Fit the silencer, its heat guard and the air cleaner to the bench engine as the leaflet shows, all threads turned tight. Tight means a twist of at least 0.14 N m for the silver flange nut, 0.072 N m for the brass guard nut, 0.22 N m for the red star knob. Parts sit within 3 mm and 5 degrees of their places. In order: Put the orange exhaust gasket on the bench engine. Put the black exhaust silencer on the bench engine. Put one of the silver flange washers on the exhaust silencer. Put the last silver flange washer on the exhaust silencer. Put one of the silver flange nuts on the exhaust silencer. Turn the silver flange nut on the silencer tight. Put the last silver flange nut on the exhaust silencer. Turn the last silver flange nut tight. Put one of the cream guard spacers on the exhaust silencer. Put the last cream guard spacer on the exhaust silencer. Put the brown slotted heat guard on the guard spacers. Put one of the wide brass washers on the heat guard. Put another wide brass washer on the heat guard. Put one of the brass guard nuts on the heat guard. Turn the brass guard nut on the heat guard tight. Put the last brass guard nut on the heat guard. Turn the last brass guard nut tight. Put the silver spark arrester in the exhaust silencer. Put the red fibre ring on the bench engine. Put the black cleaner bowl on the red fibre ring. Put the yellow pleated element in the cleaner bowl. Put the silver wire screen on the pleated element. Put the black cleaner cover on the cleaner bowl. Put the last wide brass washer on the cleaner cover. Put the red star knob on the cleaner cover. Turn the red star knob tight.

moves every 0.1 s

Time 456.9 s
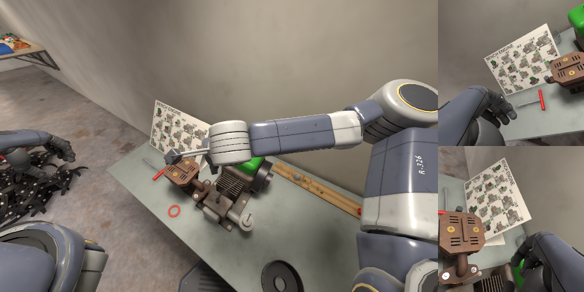C547 R499599318500600500477500597011t517529606i518566608m506544574r491540566l479539559e581541304 L400580303501600500475500403035t515478624i521428626m504428625r487427621l472426610e383593239 E505547

R551511504500508500500e544504481
R551513504500509500500e543506478
R550514503500509500500e542508475
R550514504500509500500e540508471
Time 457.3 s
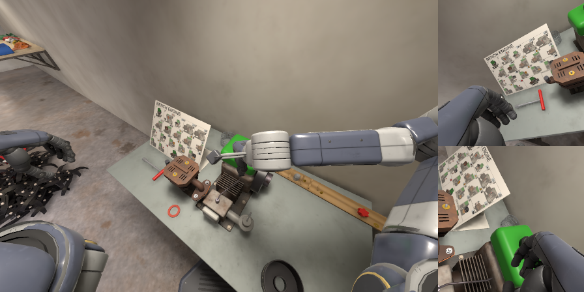C547 R521606321499600500491500600011t517528606i518566608m506544574r491540566l479539559e601544294 L399580303501600500475500403035t515478624i521428626m504428625r487427621l472426610e383593239 E505547

R551515504500510499500e537509469
R551516504500510499500e534509467
R550516504500510500500e531509464
R549517504500511500500e527509464
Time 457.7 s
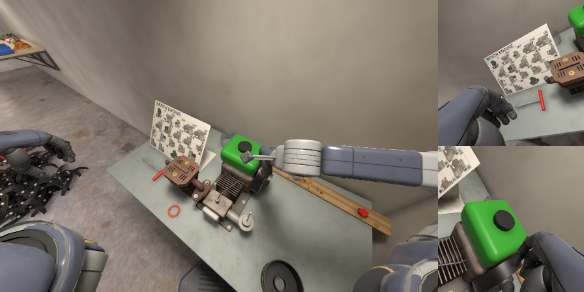C547 R544613323500600500506500600011t517528606i518566608m506544574r491540566l479539559e616548279 L399580303501600500475500403035t515478624i521428626m504428625r487427621l472426610e383593239 E505547

R549518503500511500500e522510464
R549517504500512500500e519509465
R549518504501512499500e517508466
R549519504501511499500e514509467
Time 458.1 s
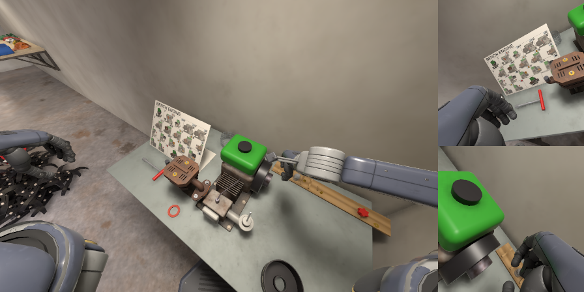C547 R565621325500600500524500597012t517528606i518566608m506544574r491540566l479539559e626552263 L399580303501600500475500403035t515478624i521428626m504428625r487427621l472426610e383593239 E505547

R548520504500511500500e511510469
R548520504500512500500e508510473
R547521504500512500500e507510476
R547522504500511500500e504510481
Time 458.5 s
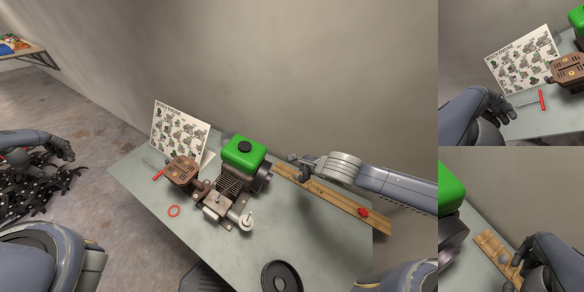C547 R586631327499600500541500591012t517528606i518566608m506544574r491540566l479539559e630557250 L399580303501600500475500403035t515478624i521428626m504428625r487427621l472426610e383593239 E505547

R546523504500511499500e504511484
R546524503500511499500e502513488
R545526503500511500500e502515490
R544527504501511500500e500517493
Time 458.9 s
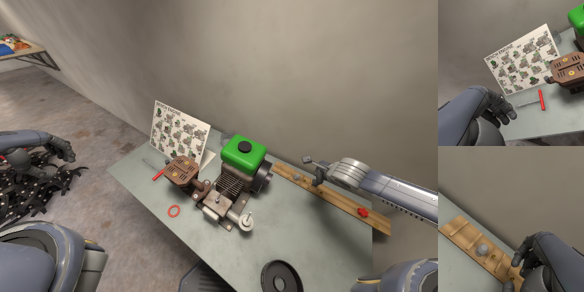C547 R604641329500600499554501584012t517528606i518566608m506544574r491540566l479539559e631562244 L399580303501600500475500403035t515478624i521428626m504428625r487427621l472426610e383593239 E505547

R542528504501510499500e500519495
R541530503500509500500e499520498
R539533503500509500500e498521502
R536536503500509499500e497523504
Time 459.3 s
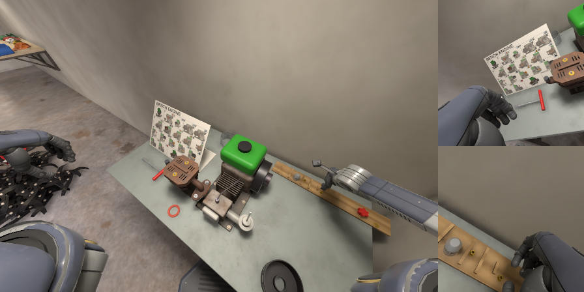C547 R625657331500600499567501574012t517528606i518566608m506544574r491540566l479539559e630571243 L399580303501600500475500403035t515478624i521428626m504428625r487427621l472426610e383593239 E505547

R530539502501508499500e496524505
R524540501501507500500
R515534501500505500500
R507527500500503500500
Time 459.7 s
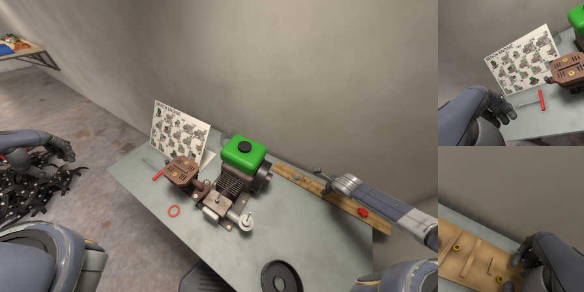C547 R634673332499600499573501568012t517528606i518566608m506544574r491540566l479539559e628582246 L399580303501600500475500403035t515478624i521428626m504428625r487427621l472426610e383593239 E505547

R502514499
R500503499
hold
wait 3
R499500500
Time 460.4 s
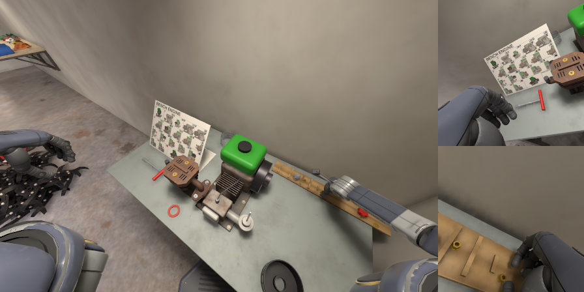C547 R634676332500600500574500568012t517528606i518566608m506544574r491540566l479539559e627585246 L399580303501600500475500403035t515478624i521428626m504428625r487427621l472426610e383593239 E505547

R499499501
hold
hold
hold
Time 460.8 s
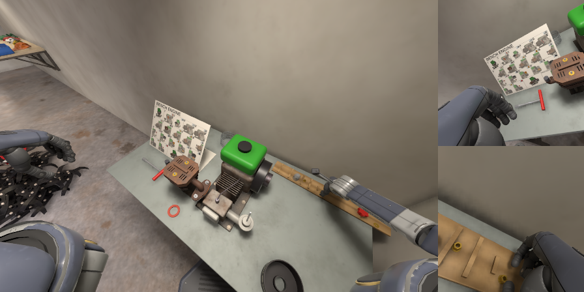C547 R634675332500600500574500568012t517528606i518566608m506544574r491540566l479539559e627585247 L399580303501600500475500403035t515478624i521428626m504428625r487427621l472426610e383593239 E505547

R501504498500494499500
R501509497501488499500
R501512497501490500500e500500499
R501512498500494500500
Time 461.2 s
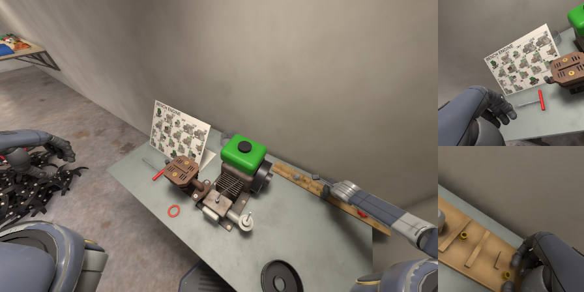C547 R634680332500600500564500577012t517528606i518566608m506544574r491540566l479539559e627585246 L399580303501600500475500403035t515478624i521428626m504428625r487427621l472426610e383593239 E505547

R500510500500497500500
R499508499
R500504499
hold
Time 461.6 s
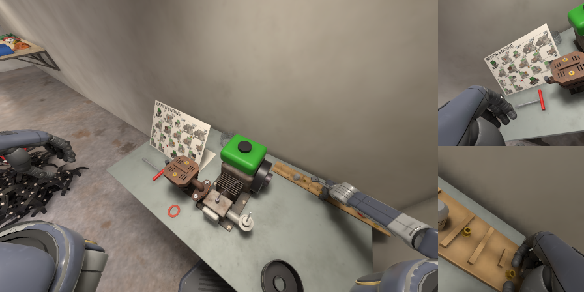C547 R635682332500600500563499578011t517528606i518566607m506544574r491540566l479539559e626587246 L399580303501600500475500403035t515478624i521428626m504428625r487427621l472426610e383593239 E505547

hold
Rt500504500i500496500
Rt500505500
Ri500496500
Ri500496501
